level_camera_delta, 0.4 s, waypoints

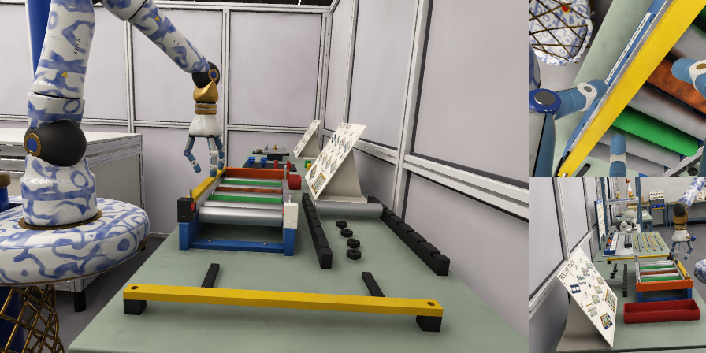R -161 155 884, 0 100 0, 100 0 -3, 80, tips 0 -21 147, 54 31 146, -53 31 147. Base. Camera 286, 1 19 98, 100 -4 0

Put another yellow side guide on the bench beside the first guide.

R500530501501500499499t500500499i500500500m499501500
